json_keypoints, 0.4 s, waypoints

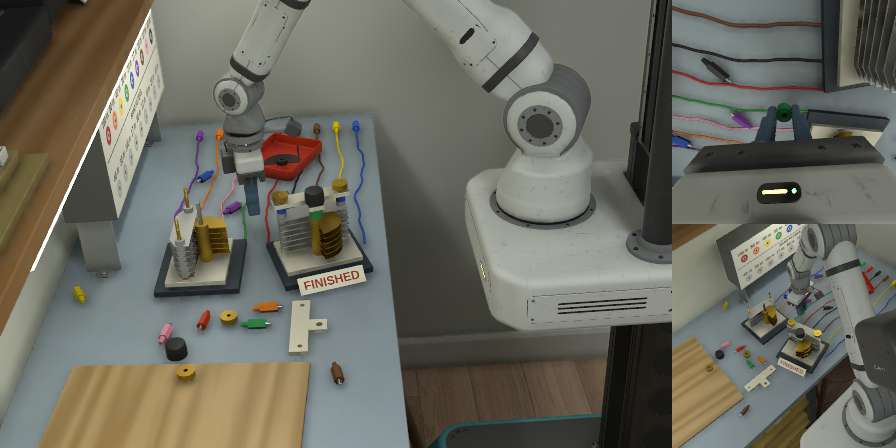R 539 -201 57, 0 0 -100, -17 99 0, 21. Base. Camera 374 1312 924, 1 -85 -52, -100 3 -6
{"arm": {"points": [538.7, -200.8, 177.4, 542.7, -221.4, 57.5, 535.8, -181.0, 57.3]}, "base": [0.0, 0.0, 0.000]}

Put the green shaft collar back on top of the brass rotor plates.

{"arm": {"points": [558.5, -170.3, 264.8, 568.3, -185.8, 144.9, 550.6, -155.3, 144.7]}}
